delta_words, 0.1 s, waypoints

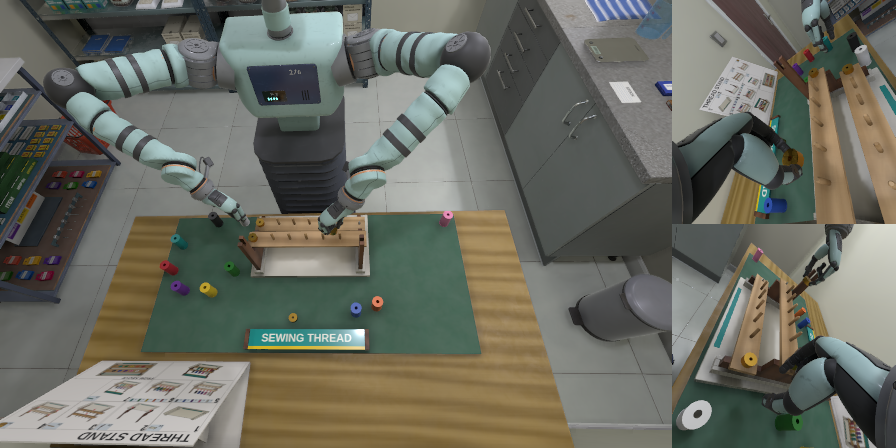R -333 760 445, 0 100 0, 87 0 -50, 20, tips 13 17 105, 13 62 105, 5 36 62. L -46 712 371, 1 100 -1, 84 0 55, 10, tips 12 -23 104, 13 -54 104, 5 -38 53. Base. Camera 913, -5 88 48, 100 5 0

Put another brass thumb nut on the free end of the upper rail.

R right 1 near 1 tipaway 0 open 1t500500500i500500501m500500500 L right 40 down 9 away 7 cw 13 close 10t502484495i502516495m500500500 B500500500
